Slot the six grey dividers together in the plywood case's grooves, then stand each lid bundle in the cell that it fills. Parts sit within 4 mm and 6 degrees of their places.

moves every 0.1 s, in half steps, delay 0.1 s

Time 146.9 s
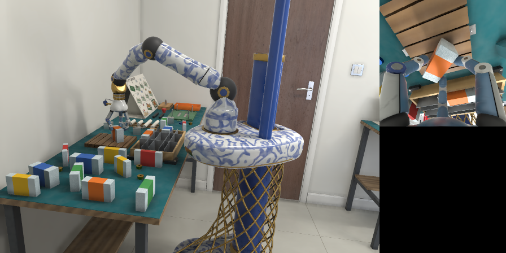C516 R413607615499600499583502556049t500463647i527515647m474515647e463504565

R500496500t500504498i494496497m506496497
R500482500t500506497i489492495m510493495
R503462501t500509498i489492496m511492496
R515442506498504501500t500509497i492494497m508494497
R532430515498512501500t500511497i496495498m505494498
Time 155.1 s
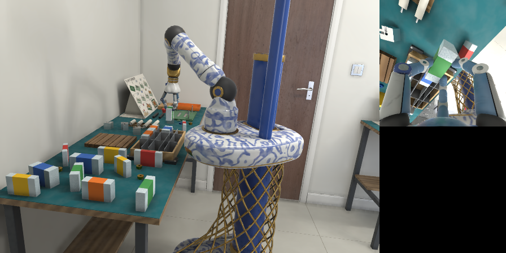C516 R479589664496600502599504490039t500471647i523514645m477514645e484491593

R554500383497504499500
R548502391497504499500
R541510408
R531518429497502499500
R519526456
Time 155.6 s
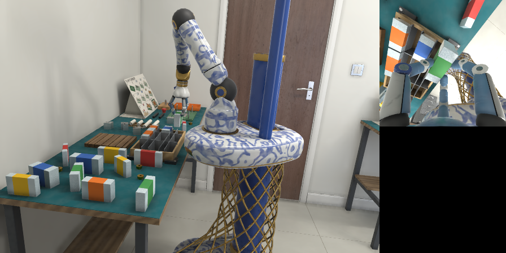C516 R491590637495600502599505486037t500472647i520515645m480515645e493474576

R511528477
R506520492
hold
hold
hold
R500502500498502501500
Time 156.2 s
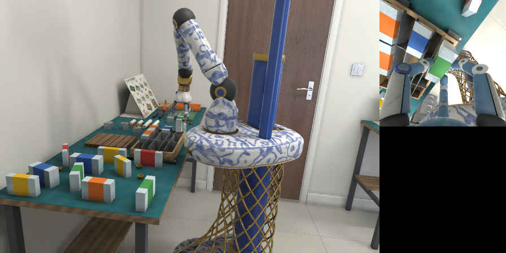C516 R494595632496600501599504486037t500472647i520515645m480515645e493474575

R500506500
R498510501
R500514500
R500520500
R500524500
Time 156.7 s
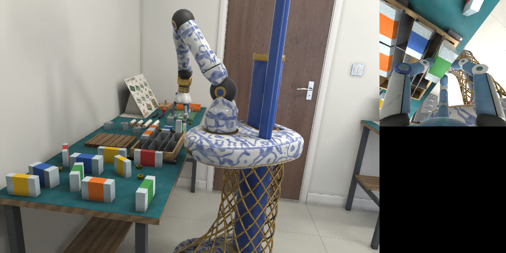C516 R494598632496600500599504485037t500472647i520515645m480515645e492476577

R500532500
R500536500
R500540500
R500538500
R500532500
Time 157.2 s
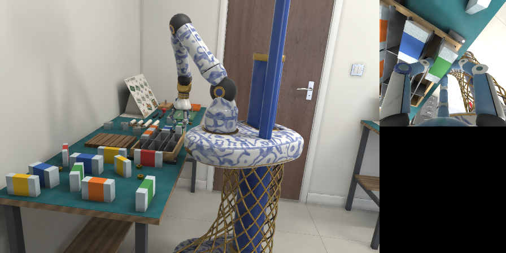C516 R493607632496600500599504485037t500472647i520515645m480515645e489481584

R500522500
R500510500
R499502498
hold
hold
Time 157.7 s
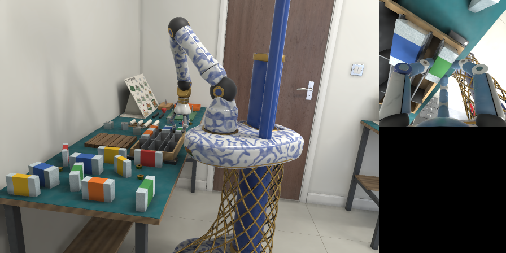C516 R493611633496600500599504485036t500472647i520515645m480515645e488482586

R502500499t500507498i497496499m503496499
Rt500502499i499498499m501498499
R502498499t500499500i501500500m499500500
R501492502t500499500i501501500m499501500
R502476506t500499500i502501500m498501500
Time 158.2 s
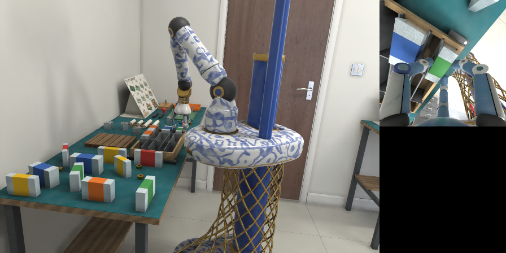C516 R494611632496600500599504485039t500470647i521516645m479516645e488482586

R501462515t500498500i503501500m497501500
R504456539500496500500t500494500i506502501m494502501
R509462566500490500500t500489500i512505501m488505501
R512474593499484498500t500488500i514505502m487506502
R515488609501482496500i511504501m489504501
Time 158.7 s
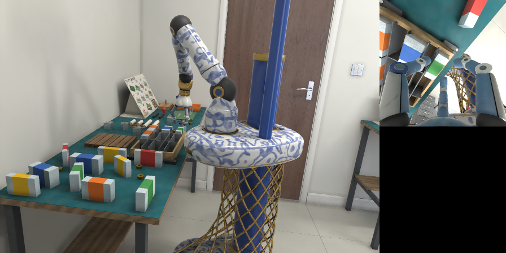C516 R495602643495600500599505490055t500462647i529519646m471519646e490480585

R515496609501482497500i507502501
R515500601501482497500
R513504584502486499500m498500500
R509512566502490499500
R506518544
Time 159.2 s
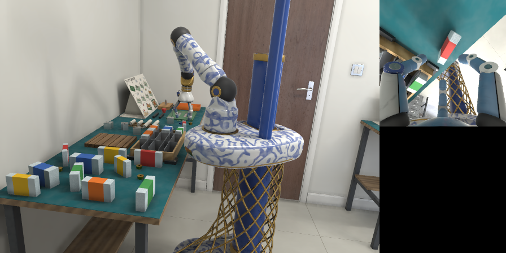C516 R498602670498600499600502505071t500456647i538522647m462522647e490493603

R502520525
R501514510
hold
hold
hold
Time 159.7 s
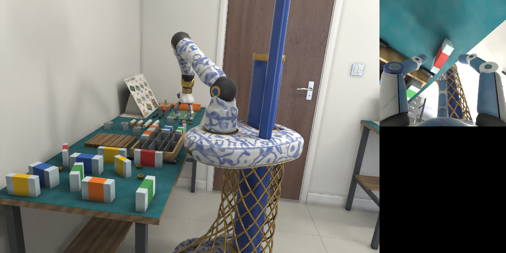C516 R499605673498600500600502506072t500456647i538522647m462522647e491497606

R500508500t500503500i497499500m503499500
R500518500t500509500i492496500m507496500
R500526500t500512500i489494500m510494500
R500530500t500513500i489494500m510494500
R500526500t500513500i489493500m511494500
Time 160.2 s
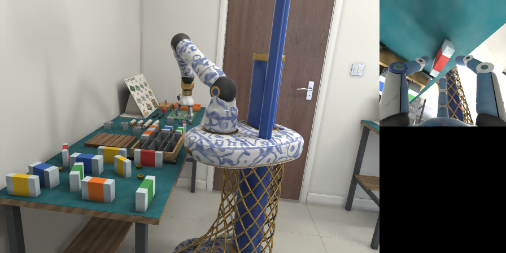C516 R499610673498600500600502506051t500467647i529517647m470517647e490499608

R500518500t500513500i489493500m511494500
R500508500t500513500i489493500m511494500
R500502500t500506500i493496500m510494500
Rt500500499i499499499m505497499
Rm505496499
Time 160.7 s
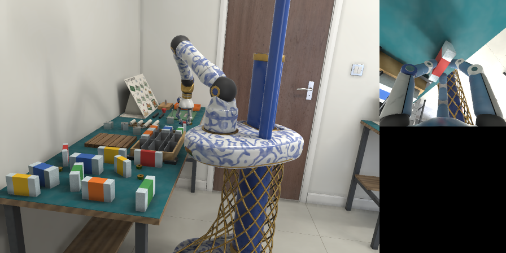C516 R499612673498600500600502506027t500479648i518511648m482511648e490500609

Rt500508497i494496497m504497497
R500496500t500512497i489493496m508494496
R500482500t500512497
R500462500i493493497m507493496
R499440496i494493496m506494496
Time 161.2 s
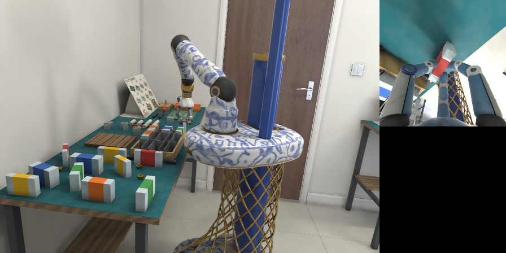C516 R499608673498600500600502506021t500479648i513511646m486511646e490498607

R497424491
R486418465499504503500m505494497
R477424436499510503500
R468446410499514504500
R463472394499518504500
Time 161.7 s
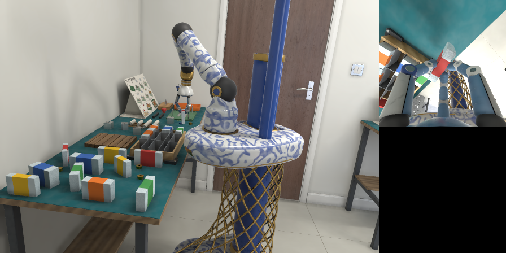C516 R495590661496600501600504500019t500479648i512510645m487510645e492483592

R463490394499518504500
R463498403497516505500
R468504418497512503500
R475508432498510501500
R484514453498506501500
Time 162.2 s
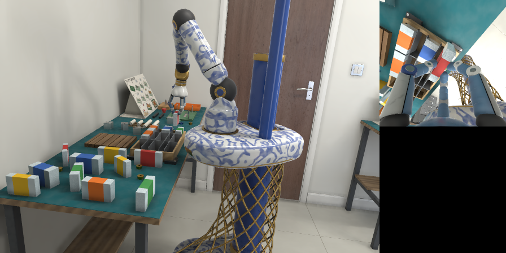C516 R486589638492600502599508487019t500479648i512510645m487510645e493474575

R491516472
R496512489
hold
hold
hold
hold
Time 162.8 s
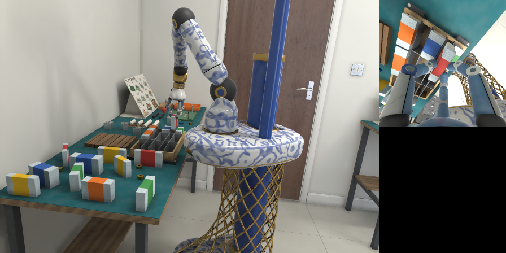C516 R485592634492600501599508486019t500479648i512510645m487510645e493474574

hold
hold
R498500501
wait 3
R502502499501500504500
R502506499504500505500
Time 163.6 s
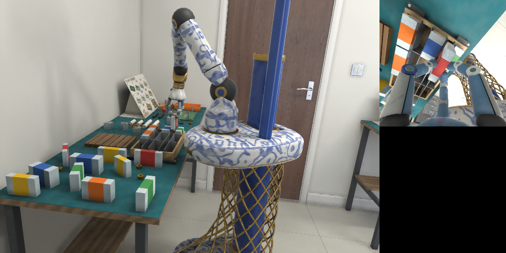C516 R485592634492600501599508486019t500479648i512510645m487510645e493474574

R502512499
R499516498501500502500
R500520500
R500520500
R500522500
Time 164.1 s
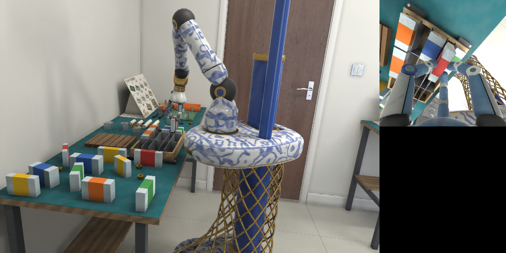C516 R485596634489599502598511486019t500479648i512510645m487510645e493474576

R500524500
R500530500
R500532500
R499530498
R500526500
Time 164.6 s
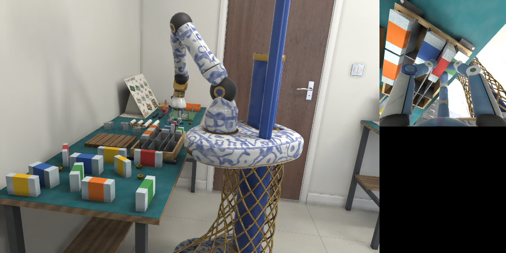C516 R485604634489599502598511486019t500479648i512510645m487510645e490478580

R500518500
R500510500
hold
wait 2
R502500499t500507497i498496499m501496499
Rt500493499i511503501m489503501
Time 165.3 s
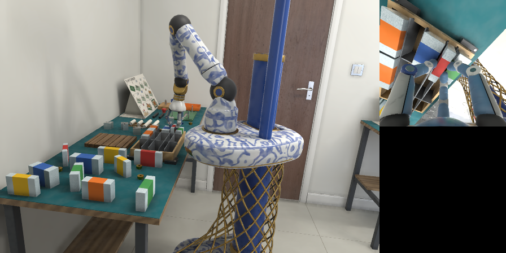C516 R485607634489599502598511486019t500479648i512510645m487510645e489480583

R502498499t500478500i525511502m476511502
R499492498t500474499i529513501m472513501
R495478491500498500500t500479499i522512500m473514500
R491466478500496500500t500490499i513507499m484509499
R478468448499492498500i505503500m495503500
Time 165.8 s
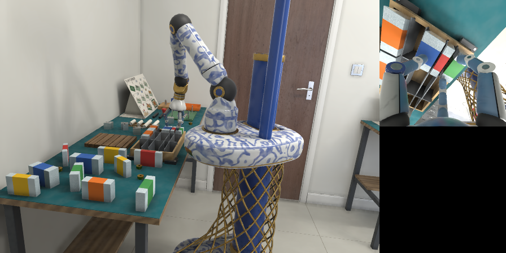C516 R485604633489599503598511487077t500453647i539523647m459523647e491477579

R466480423501486497500i501501500m501500500
R454492401501478497500
R448496387499472498500
R446500381499468498500
R446500381501466497500
